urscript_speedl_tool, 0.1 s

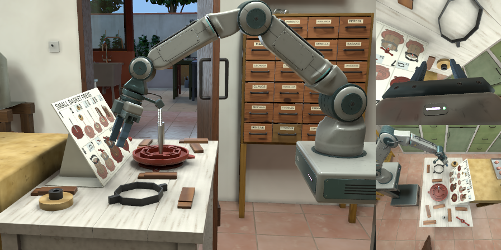R -212 295 1167, -35 93 -14, 45 4 -89, 60. Base. Camera 456, 0 21 98, 100 0 0

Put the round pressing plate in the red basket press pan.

speedl(in_tool([-0.161, 0.050, 0.183, 0.15, -0.62, 0.27]), a=5)
rq_move(116)
set_base([0.000, 0.000, 0.00])
